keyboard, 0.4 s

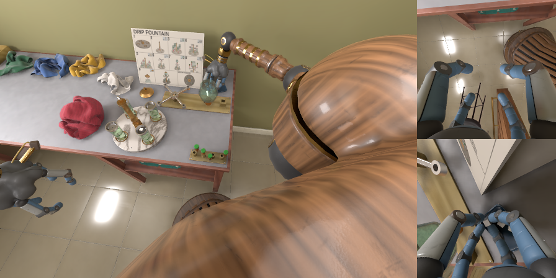R 23 733 753, -28 94 -21, 94 31 16, 19, tips 0 -20 178, 20 0 178, -1 19 178, -20 0 179. L -534 559 91, 0 100 0, 83 0 55, 90, tips 0 55 179, 55 0 179, 0 -55 179, -55 0 179. Base. Camera 1608, 0 89 47, 100 0 0

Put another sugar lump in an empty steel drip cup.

R> x8 thumb 0 3 0 index -5 0 0 middle 0 -4 0 ring 6 0 0 L> x1
